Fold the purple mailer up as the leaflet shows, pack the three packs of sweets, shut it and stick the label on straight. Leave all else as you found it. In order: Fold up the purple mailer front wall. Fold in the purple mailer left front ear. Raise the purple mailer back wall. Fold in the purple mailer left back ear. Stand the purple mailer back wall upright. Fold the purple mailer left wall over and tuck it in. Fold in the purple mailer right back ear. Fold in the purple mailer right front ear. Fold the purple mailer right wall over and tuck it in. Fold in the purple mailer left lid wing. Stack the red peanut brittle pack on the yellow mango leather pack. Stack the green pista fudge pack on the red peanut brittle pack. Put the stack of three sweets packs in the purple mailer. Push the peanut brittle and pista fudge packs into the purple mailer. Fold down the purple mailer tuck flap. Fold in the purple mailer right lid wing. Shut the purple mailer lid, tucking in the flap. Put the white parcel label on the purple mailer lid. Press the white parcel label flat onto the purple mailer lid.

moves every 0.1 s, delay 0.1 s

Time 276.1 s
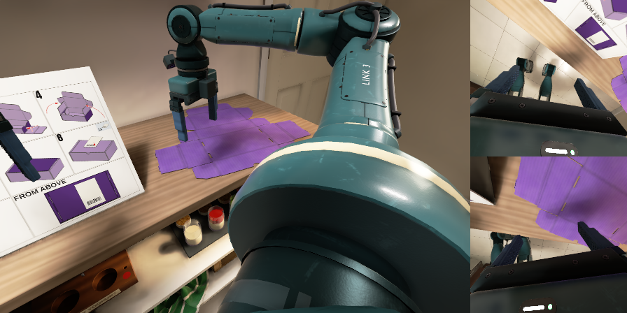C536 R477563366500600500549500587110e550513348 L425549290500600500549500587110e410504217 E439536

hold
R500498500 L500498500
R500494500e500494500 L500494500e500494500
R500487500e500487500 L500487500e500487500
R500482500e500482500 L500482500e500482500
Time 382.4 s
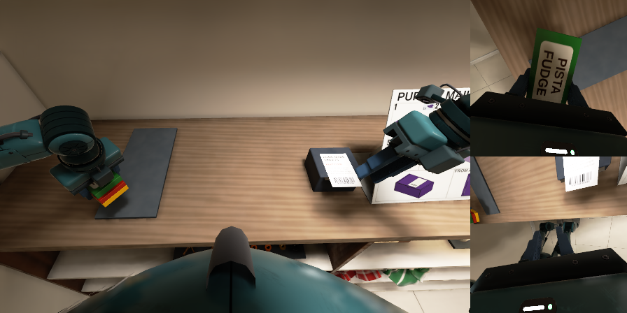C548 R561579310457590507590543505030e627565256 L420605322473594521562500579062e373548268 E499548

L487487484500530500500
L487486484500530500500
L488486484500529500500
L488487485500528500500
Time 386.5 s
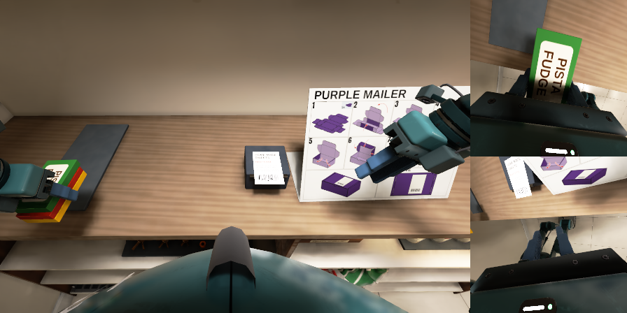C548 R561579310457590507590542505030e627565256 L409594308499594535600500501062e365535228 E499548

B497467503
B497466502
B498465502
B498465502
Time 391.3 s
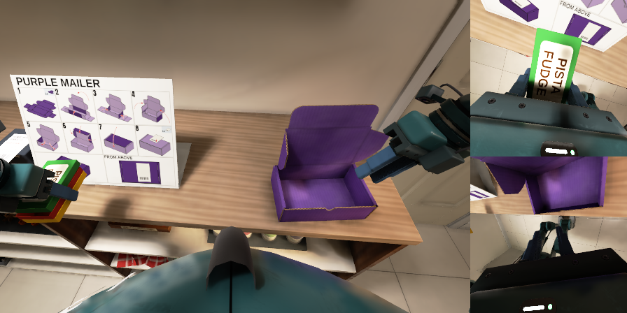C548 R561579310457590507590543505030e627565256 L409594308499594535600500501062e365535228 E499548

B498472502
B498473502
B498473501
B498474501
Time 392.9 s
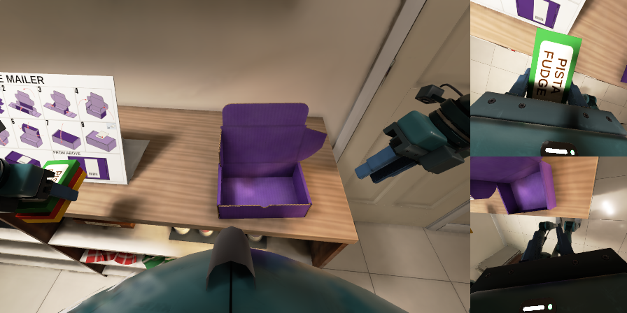C548 R561579310457590507590542505030e628565256 L409594308499594535600500501062e366535228 E499548

B499489501
B499490501
B499491501
B500492500
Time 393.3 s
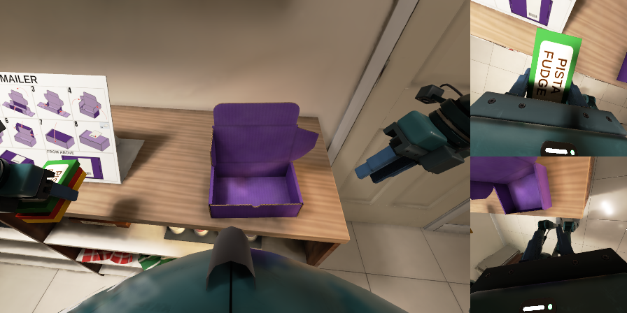C548 R561579310457590507590542505030e627565256 L409594308499594535600500501062e365535228 E499548

B500493500
B500495500
B499496500
B499497500
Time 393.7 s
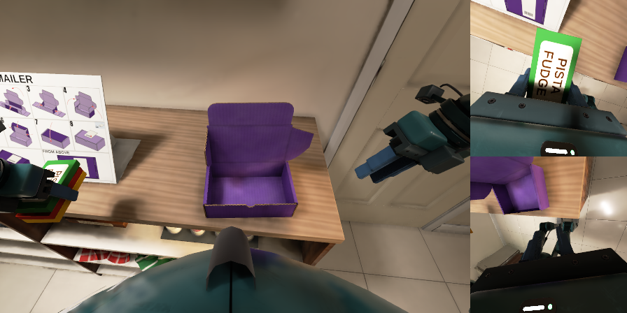C548 R561579310457590507590543505030e627565256 L409594308499594535600500501062e365535228 E499548

hold
hold
hold
R497498507492505505525 L515502500
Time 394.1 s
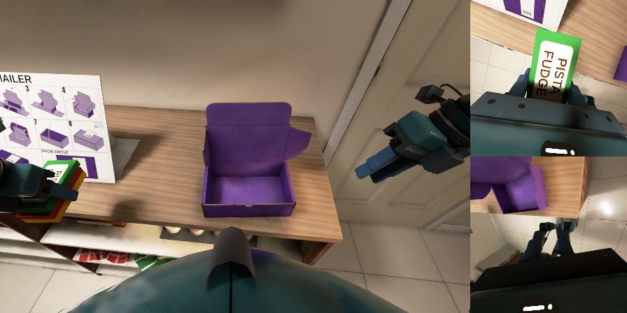C548 R561579310457590507590543505030e627565256 L409594308499594535600500501062e365535228 E499548

R495497515482510511500 L532506501
R493496523475514515500e490503525 L545509503500500501500
R491495526472517517500 L552511503
R490494527470518518500 L556512502
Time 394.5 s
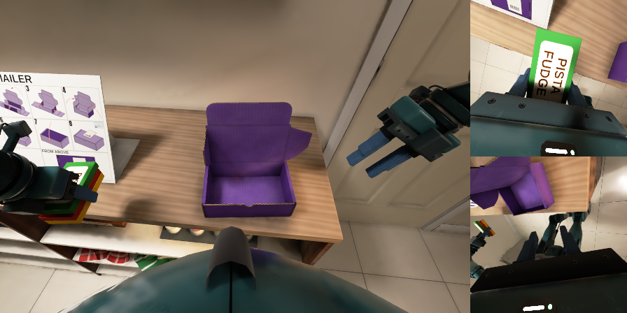C548 R559578316445583493583553483049e624567263 L421597309499594535600500502062e365539240 E499548

R489494527469518519500 L557512502499499500500
R490494528470518518500 L557511503e531526569
R490494528470519518500 L557511503500500500500e539523565
R490494527470519518500 L557508503e546522559
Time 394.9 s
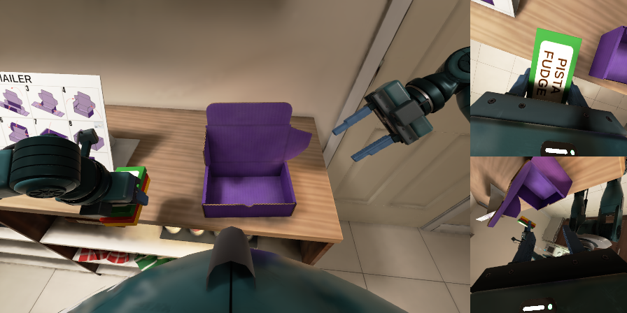C548 R554575328421557478556554437055e616572273 L446602310499594534600500503062e374550269 E499548

R490494527470518519500 L558505503e553520554
R490494527470518519500 L558503503e557516547
R489495527470518518500e485518500 L558501503501500500500
R484495525474516515500 L557500504
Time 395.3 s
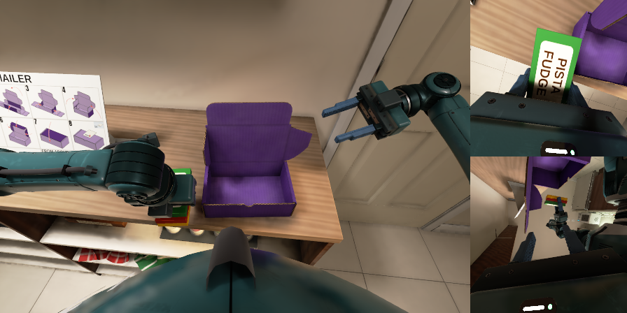C548 R549572341403518486518523404055e608580276 L474606311499594534600500504062e403560297 E499548

R479496522480513512500 L556500506
R479497516488507508500 L551501509
R482499509495503504500 L546501514
R490499505 L542501518
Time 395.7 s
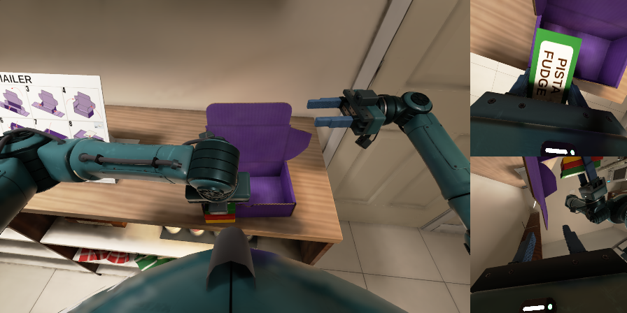C548 R542571350400501498502499400055e604585277 L495606314499594534600500504062e421563305 E499548

R497500501 L539501520e536494508
L536500520e533494506
L532500519e530496503
L524500515
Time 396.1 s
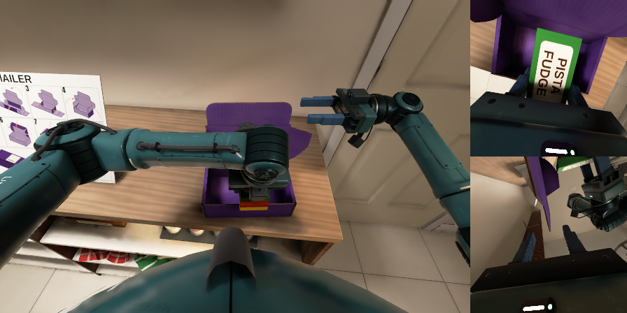C548 R539571351400500499501498400055e602585278 L512607322499594534600500504062e438562308 E499548

L515500510
L507499505
L502499502
hold
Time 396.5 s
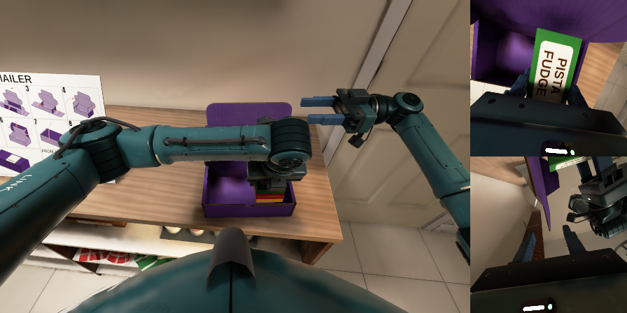C548 R539571351400500499501498400055e603585278 L520608326499594534600500504062e445562308 E499548

hold
hold
L501510506
L503522513
L503532512
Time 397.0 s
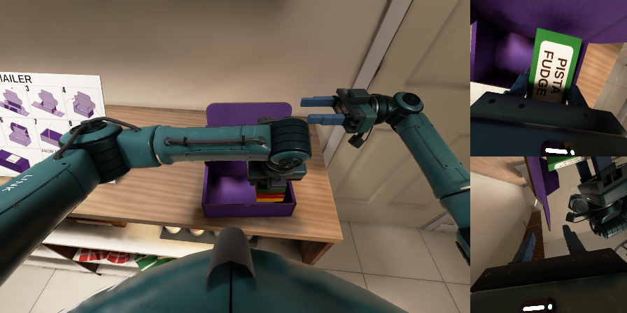C548 R539571351400500499501498400055e603585278 L520610328499594534600500504062e445562308 E499548

L502535507
L501531504501501500500
L500524503e501508497
L500516502e501504498
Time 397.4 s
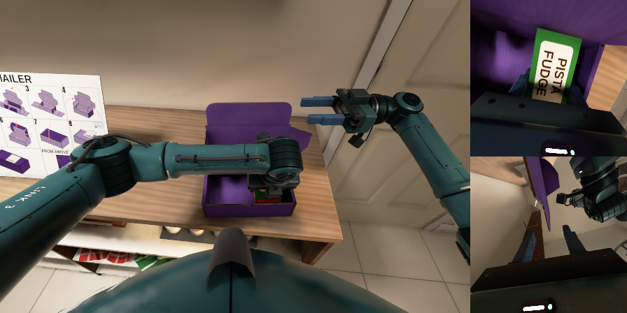C548 R539571351400500499501498400055e603585278 L521624332499594534600500503062e447569306 E499548

L500509502e501502499
L500504501
L500502500500500500510
L500501500499500500508
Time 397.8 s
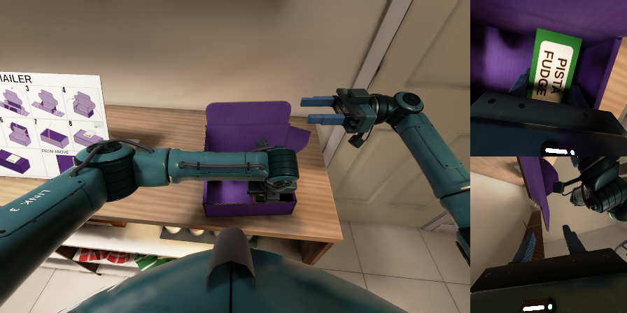C548 R539571351400500499501498400055e603585278 L521629332499594535600500503062e447570305 E499548

hold
hold
hold
hold
